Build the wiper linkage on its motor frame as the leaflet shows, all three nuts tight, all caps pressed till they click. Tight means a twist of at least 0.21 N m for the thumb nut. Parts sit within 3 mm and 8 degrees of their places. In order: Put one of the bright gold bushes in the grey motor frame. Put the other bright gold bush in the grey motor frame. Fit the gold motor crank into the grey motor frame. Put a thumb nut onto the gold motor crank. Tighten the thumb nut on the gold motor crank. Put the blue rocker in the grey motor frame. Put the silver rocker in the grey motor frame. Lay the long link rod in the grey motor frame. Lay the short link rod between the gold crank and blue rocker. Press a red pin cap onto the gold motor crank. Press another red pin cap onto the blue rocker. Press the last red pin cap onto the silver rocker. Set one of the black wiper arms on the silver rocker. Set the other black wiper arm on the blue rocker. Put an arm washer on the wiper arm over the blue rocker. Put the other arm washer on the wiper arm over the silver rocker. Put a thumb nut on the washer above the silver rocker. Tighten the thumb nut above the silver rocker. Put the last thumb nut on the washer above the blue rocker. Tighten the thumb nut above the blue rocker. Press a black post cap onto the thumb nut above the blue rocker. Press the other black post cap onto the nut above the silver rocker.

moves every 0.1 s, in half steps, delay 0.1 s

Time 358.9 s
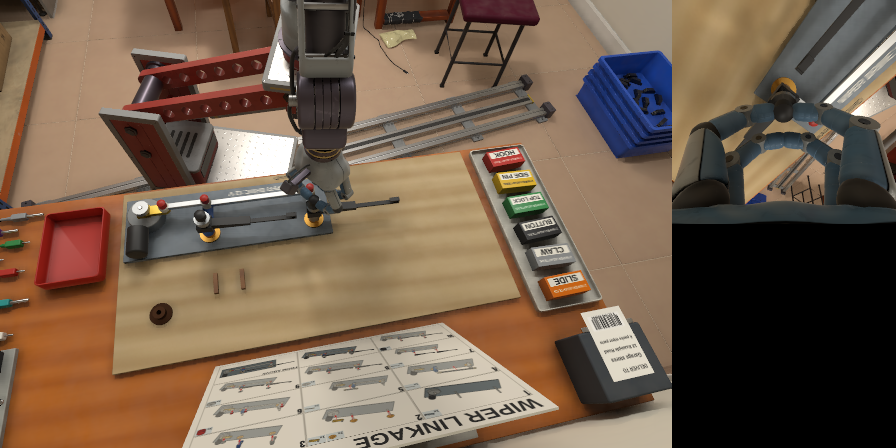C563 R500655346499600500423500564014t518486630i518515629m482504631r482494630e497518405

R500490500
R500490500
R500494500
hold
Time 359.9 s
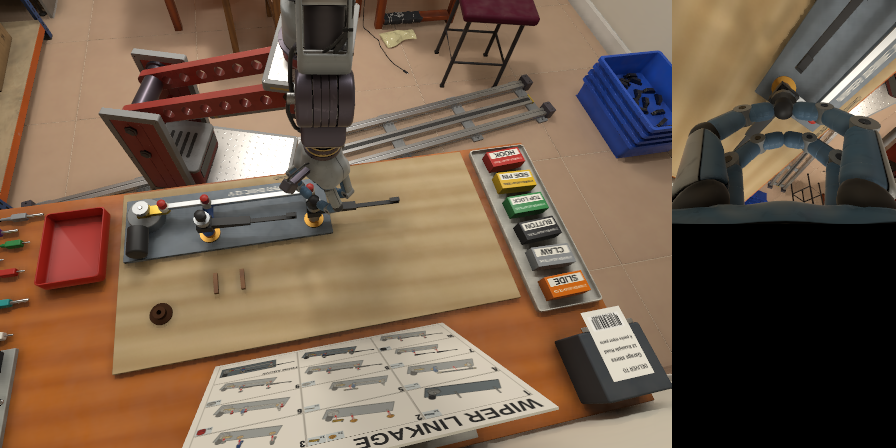C563 R500654346500600500423500564018t518483632i518517631m482506632r482493632e497518405

Rt500499499i500500499m500500499r500499499
Rt500495499i500504499m500504499r500496499
Rt500492500i500508499m500511499r500489499
Rt500494500i500509500m500514500r500488500
Rt500499500i500505500
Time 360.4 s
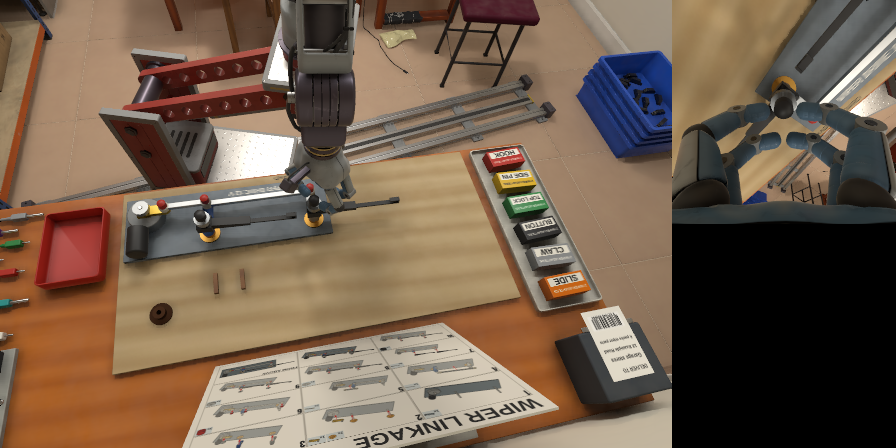C563 R500654346500600500423500564029t518477631i518522630m482512630r482486630e497518406

Rt500502499i500501500
Rt500503500i500498500
R497490500i500497500
R494470499500504500500t500501500i500496500
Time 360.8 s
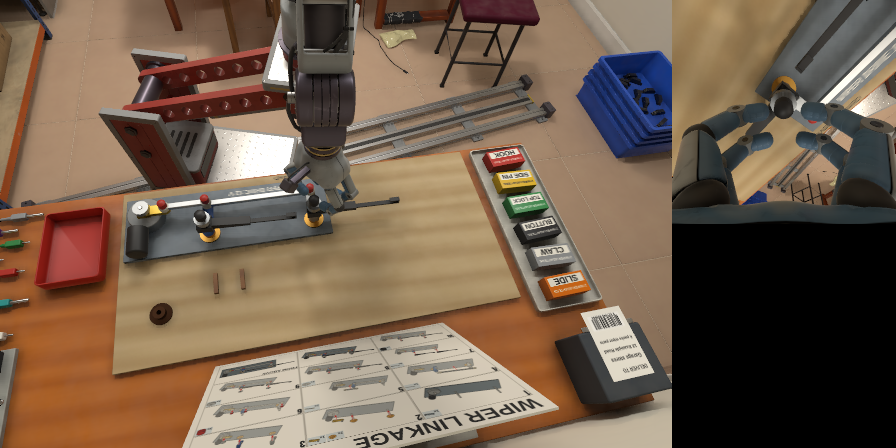C563 R500654346500600500423500564030t518479631i518524630m482521631r482480631e497518406

R473464489500522500500
R440478476500552500500
R414502467502574499500
R408522466500580500500
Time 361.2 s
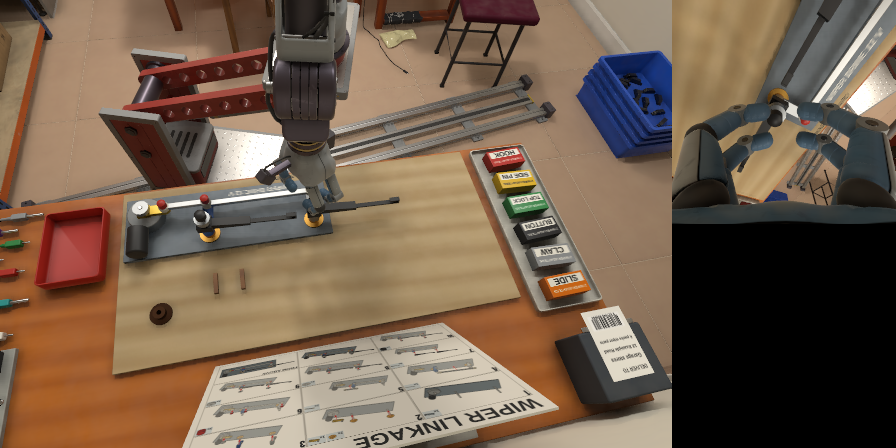C563 R492648343500600500441500581026t518479631i518521630m482521631r482479631e494516408

R421532470500570500500
R438532477500554500500
R461522486501532502500
R484510494500514503500
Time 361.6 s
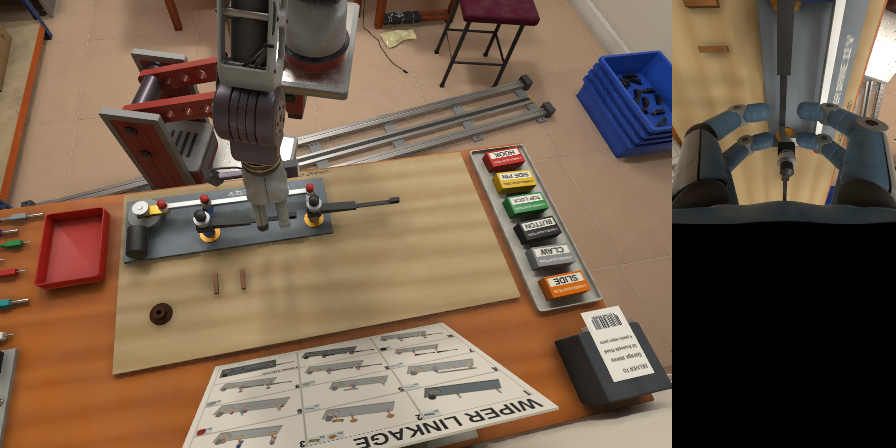C563 R477654337501600501483500599026t518479631i518521630m482521631r482479631e486521401

R497502500
hold
hold
R502520499
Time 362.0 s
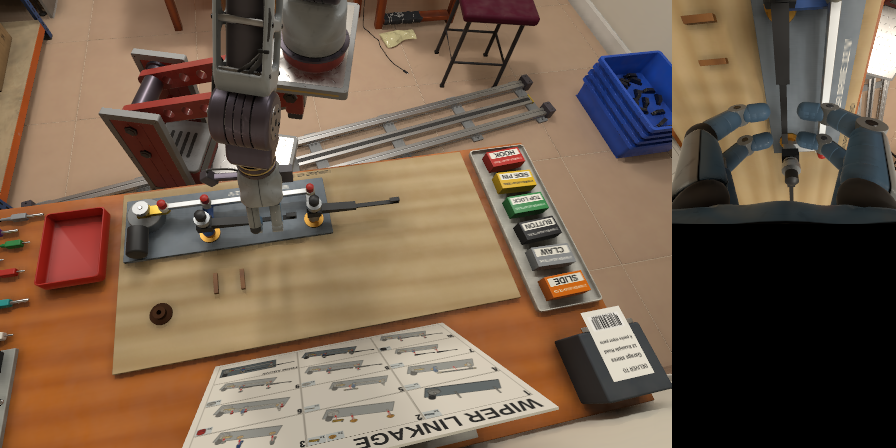C563 R475655337500600500486500599026t518479631i518521630m482521631r482479631e485522399

R500538500
R500550500
R500544500
R500530500
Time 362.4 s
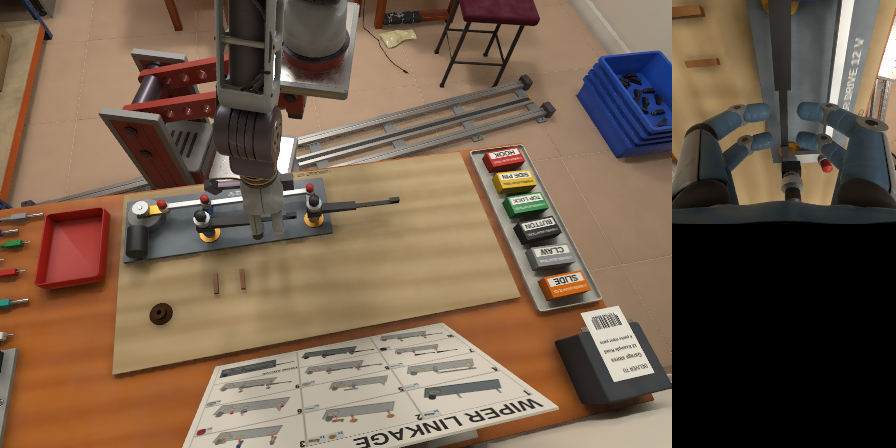C563 R476663337500600500486500599026t518479631i518521630m482521631r482479631e484525395

hold
R500500500
hold
Rt500501500i500499500m500498500r500502500
Rt500504500i500495500m500495500r500505500
Rm500495500r500505500
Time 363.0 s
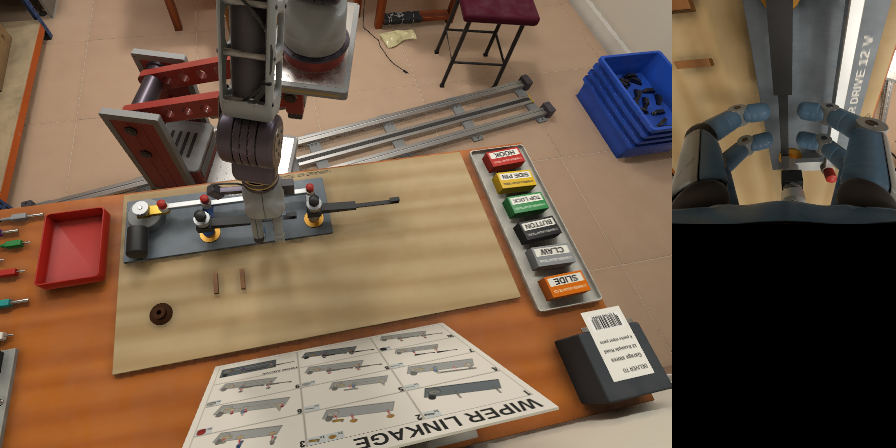C563 R476665337500600500486500599026t518479631i518521630m482521631r482480631e484526393

Rt500504500i500495500m500495500r500505500
Rt500503500i500495500m500495500r500505500
Rt500503500i500495500m500495500r500505500
Rt500503500i500495500m500495500r500505500
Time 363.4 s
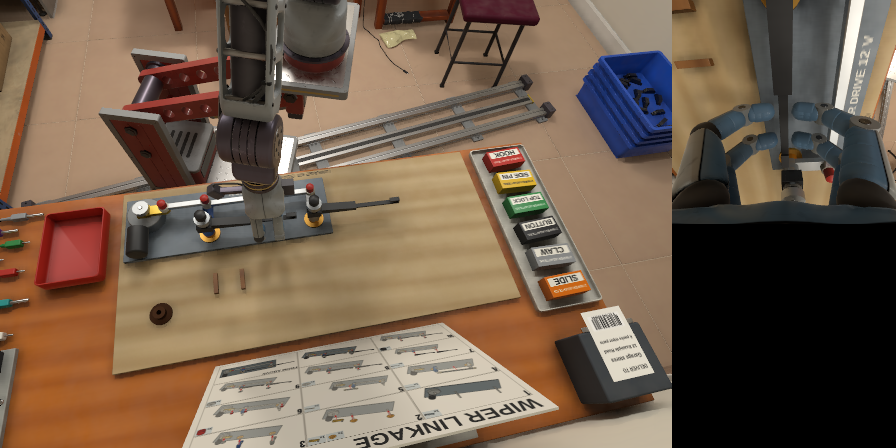C563 R476665337500600500486500599015t518484631i518515630m482515631r482485631e484526393

Rt500504500i500495500m500494500r500505500
Rt500504500i500495500m500494500r500503500
Rt500504500i500501500m500500499r500500499
Rt500500499i500499499m500497498r500503498
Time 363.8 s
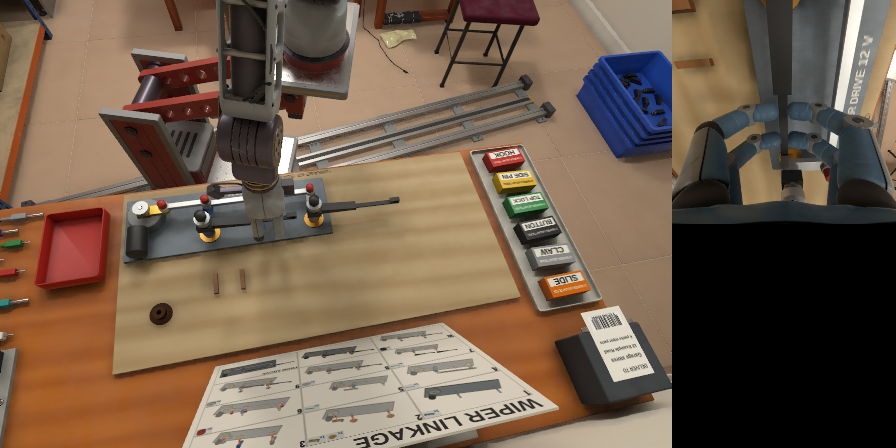C563 R476665337500600500486500599007t518488631i518511631m482510632r482489632e484526393

Rt500502498i500495497m500494496r500507496
Rt500504496i500490494m500489494r500511494
Rt500506496i500488493m500488493r500512493
Ri500490495
R500500503500496500500
R499500506500494500500m500489494
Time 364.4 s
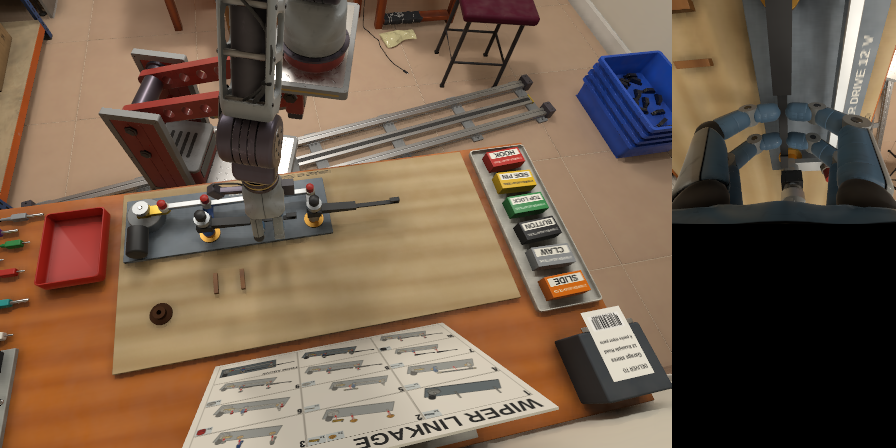C563 R476665337500600500486500599004t518489630i518509630m482509630r482490631e484526393

R499500506500492500500r500511494
R499500508500494500500
R499500506500496500500
hold
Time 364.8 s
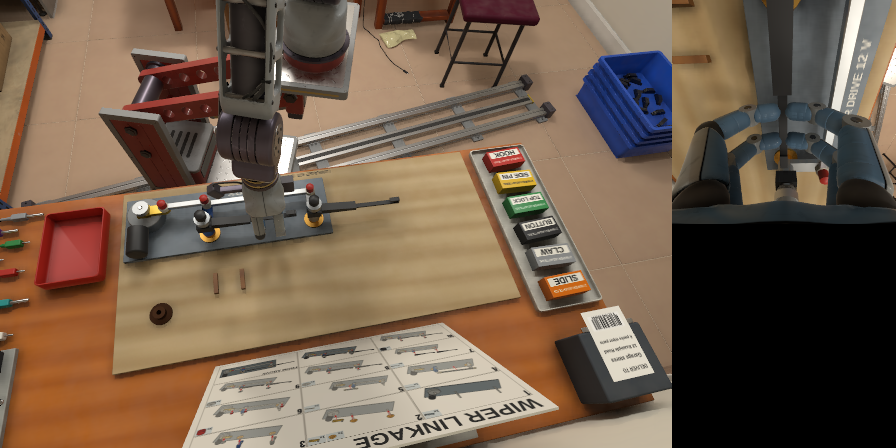C563 R475665338500600500481500598004t518489630i518509630m482509630r482489631e484526393

hold
Rt500502499i500495498m500495498r500506498
Rt500499500i500499500m500499500r500501500
Ri500501500m500501500r500499500
hold
Rt500499499i500501499m500501499r500500499
Ri500501499m500501499r500500499
Rt500495500i500505500m500505500r500495500
Rt500492500i500510500m500510500r500491499
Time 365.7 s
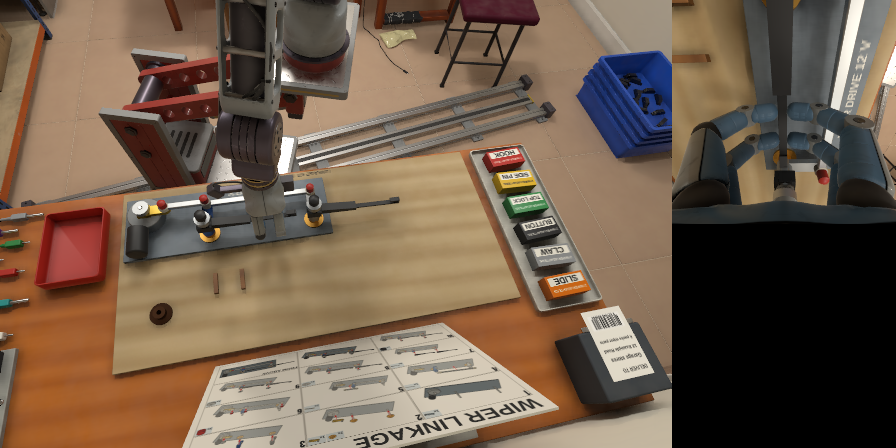C563 R475665338500600500481500598009t518487629i518511630m482511630r482487631e484526394

Rt500493501r500490499
Rr500495500
Rm500503500
Rr500501500
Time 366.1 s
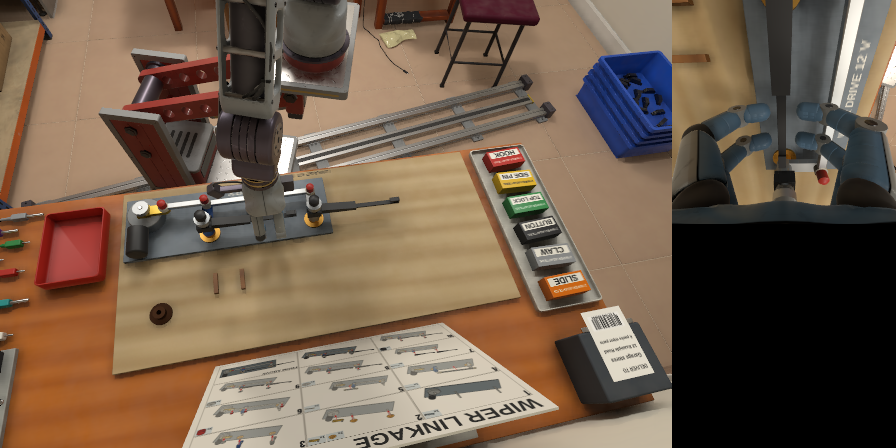C563 R475665338500600500481500598026t518479630i518521630m482520631r482478631e484526394

R500488503r500501500
R499466506
R492442520
R485424542
R477416562
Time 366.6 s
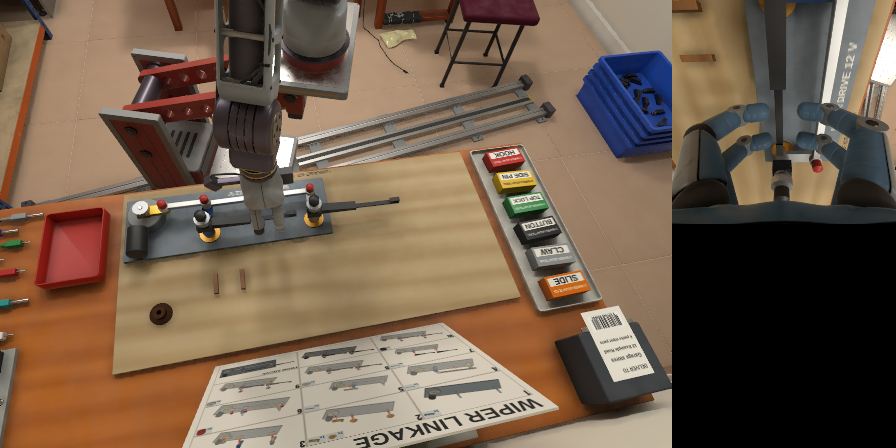C563 R475659340500600500481500598026t518479630i518521630m482521631r482479630e484522399

R475416573
R473418577
R473420577
R473420577
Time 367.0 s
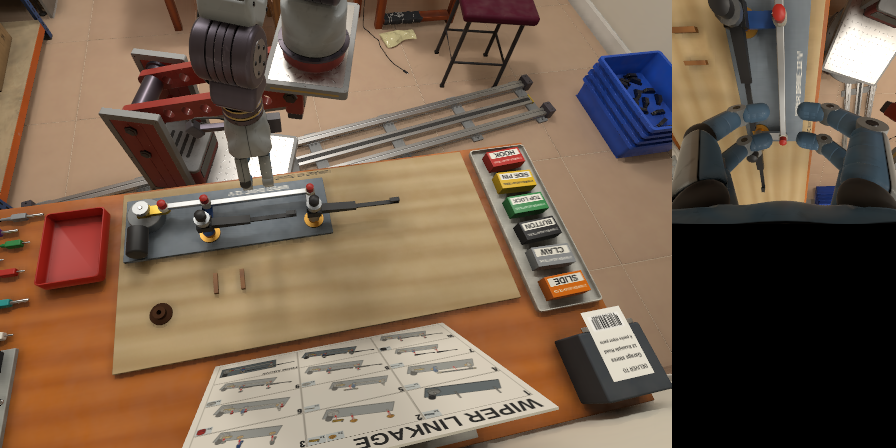C563 R470641354500600499481501598026t518479630i518521630m482521631r482479630e485512420

R475420576
R476428568
R481446553
R488466532
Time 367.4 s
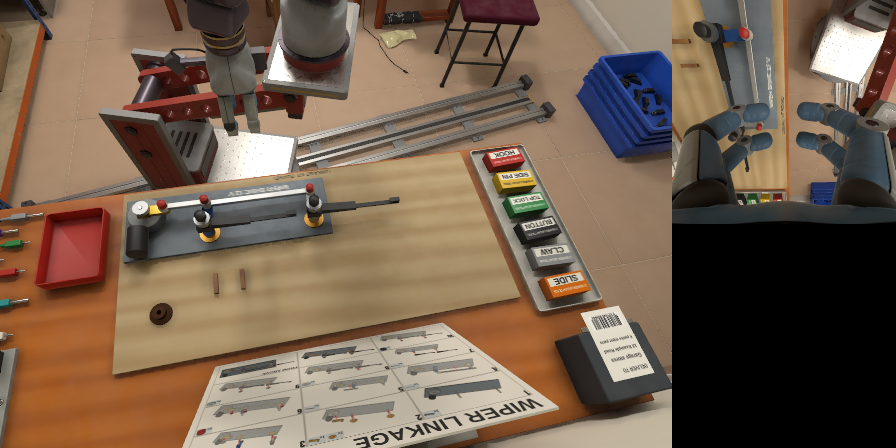C563 R465625370500600499481501598026t518479630i518521630m482521631r482479630e488506442

R495486513
hold
R500500500
hold
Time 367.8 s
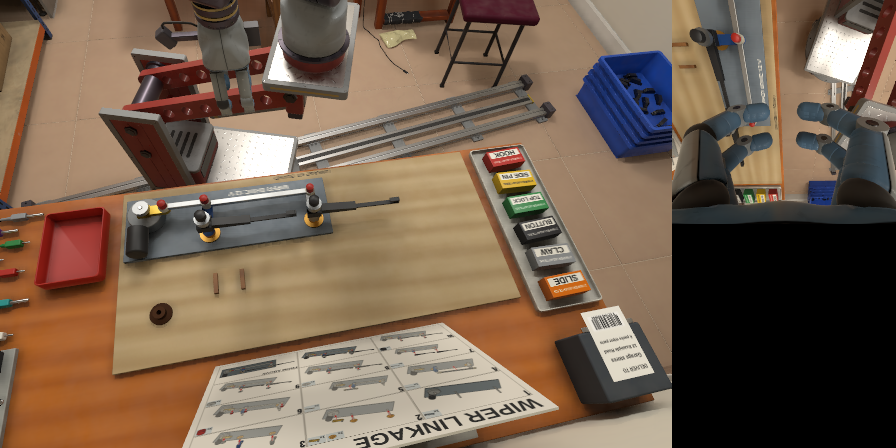C563 R463621374500600500481500598026t518479630i518521630m482521631r482479630e490505447

hold
hold
hold
hold
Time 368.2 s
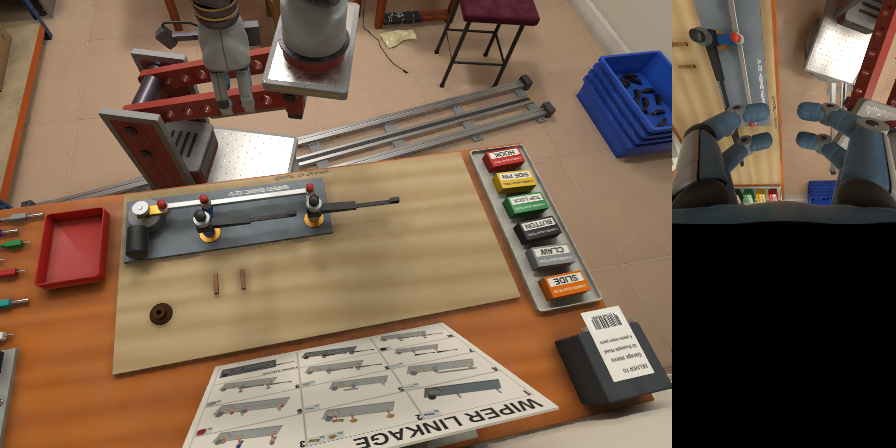C563 R463621374500600500481500598026t518479630i518521630m482521631r482479630e490505447

hold
hold
hold
hold
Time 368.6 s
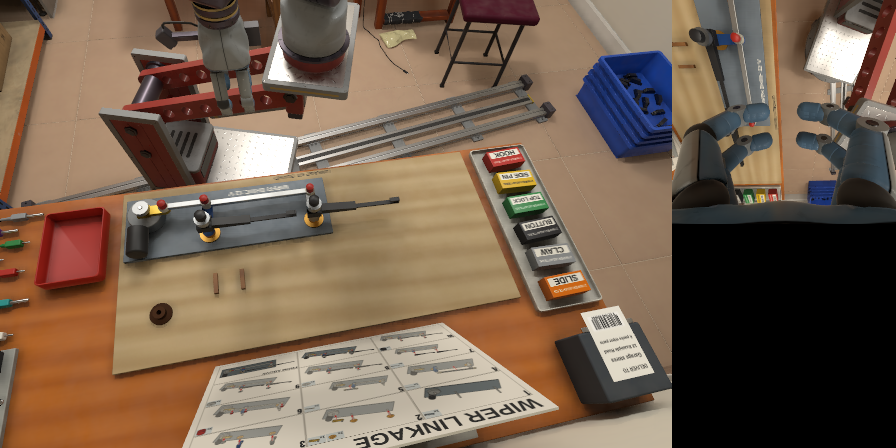C563 R463621374500600500481500598026t518479630i518521630m482521631r482479630e490505447

done
